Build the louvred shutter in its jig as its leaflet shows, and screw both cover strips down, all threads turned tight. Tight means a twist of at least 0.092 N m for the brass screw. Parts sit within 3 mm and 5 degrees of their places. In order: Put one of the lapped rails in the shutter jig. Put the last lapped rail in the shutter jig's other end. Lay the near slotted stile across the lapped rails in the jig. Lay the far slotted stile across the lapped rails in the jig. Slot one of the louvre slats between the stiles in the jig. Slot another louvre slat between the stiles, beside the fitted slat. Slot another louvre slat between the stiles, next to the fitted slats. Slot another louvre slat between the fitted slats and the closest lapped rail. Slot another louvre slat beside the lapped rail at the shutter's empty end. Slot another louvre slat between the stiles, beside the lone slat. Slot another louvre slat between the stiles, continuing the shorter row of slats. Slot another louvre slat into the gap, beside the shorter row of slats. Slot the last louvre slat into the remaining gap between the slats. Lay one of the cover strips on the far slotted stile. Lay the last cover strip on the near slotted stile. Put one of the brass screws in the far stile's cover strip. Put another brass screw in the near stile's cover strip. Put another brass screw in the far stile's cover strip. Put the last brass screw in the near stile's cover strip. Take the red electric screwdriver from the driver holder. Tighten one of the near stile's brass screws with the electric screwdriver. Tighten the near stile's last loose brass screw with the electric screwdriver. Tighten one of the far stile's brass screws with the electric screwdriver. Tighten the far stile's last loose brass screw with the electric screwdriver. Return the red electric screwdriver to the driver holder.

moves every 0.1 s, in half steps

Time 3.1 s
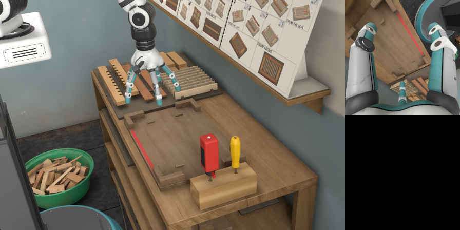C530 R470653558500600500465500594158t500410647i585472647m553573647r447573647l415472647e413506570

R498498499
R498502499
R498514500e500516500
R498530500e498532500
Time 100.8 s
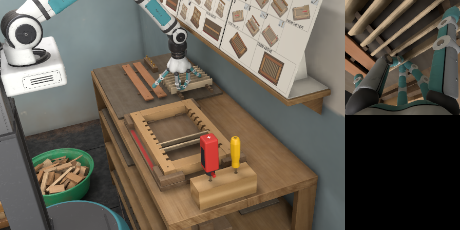C530 R492706669499600509534509407003t500491646i605466636m506508647r494508646l391464633e435567629

R500478498i495502504m484478480
R499458496i497501502l506502505
R498434490t500527479i498500501l506502505
R498428464504500501500l506502504
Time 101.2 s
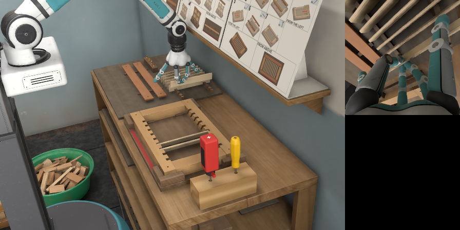C530 R492696668499600510534509407003t500491646i597468642m506508646r494508646l398467638e432561627

R498444422507500503500i502499499m484477480l503501502
R499468389509500504500
R498486375512500506500
R496496369514500505500
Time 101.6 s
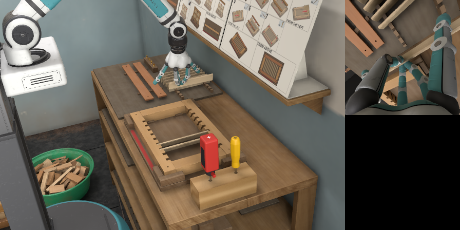C530 R492690645496598517534518408003t500491646i599467640m506508646r494508646l403469642e431551614

R498498367513500503500
R498498367513500503500
R498498369512500506500
R496498369512500506500
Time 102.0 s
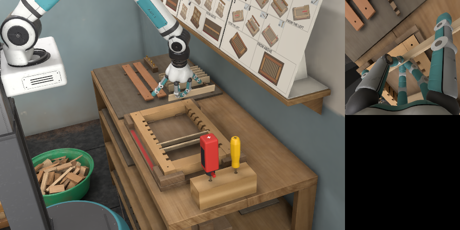C530 R492690618493596527533527410003t500491646i600467640m506508646r494508646l403469642e434549597

R496498369511500504500
R496498367511500504500
R496498369511500504500
R496498369514500505500
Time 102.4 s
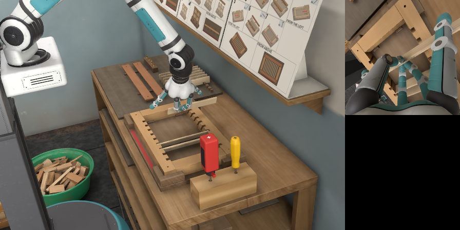C530 R491689590491593536532537413003t500491646i600467640m506508646r494508646l403469642e435550580

R496496369514500505500
R498498369511500504500
R499498371511500504500
R497498371511500504500
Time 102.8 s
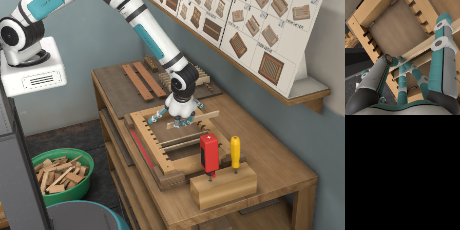C530 R491689563488589545531546417003t500491646i600467640m506508647r494508646l403469642e435556562

R497498371511500504500
R492506379511500504500i499501500m485476480l497499498
R490520394511500504500
R490530429509500504500i498501501
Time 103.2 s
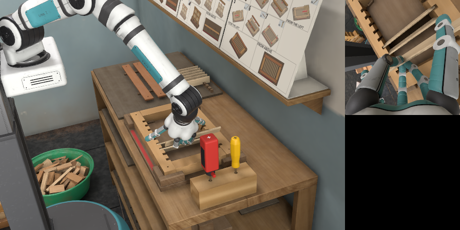C530 R490692538486584552530554421003t500491646i598468640m506508647r494508646l402468641e434568547

R490532474i495502503
R492522502i494502504
R496508507
hold
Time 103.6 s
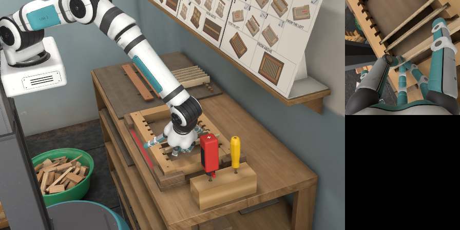C530 R489696537485583553529555422003t500491646i593470644m506508647r494508646l402468641e435574544

hold
Ri501500499m485476479
hold
R497498505
Ri498500501
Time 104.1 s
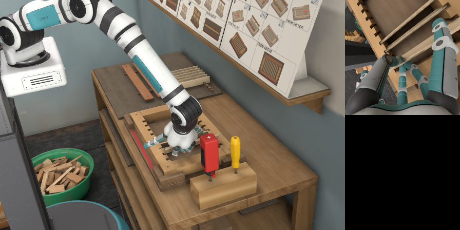C530 R489696538485583553529555422003t500491646i593470643m506507647r494508646l402468641e435574544

R497498505
hold
hold
hold
R497502503502500500500
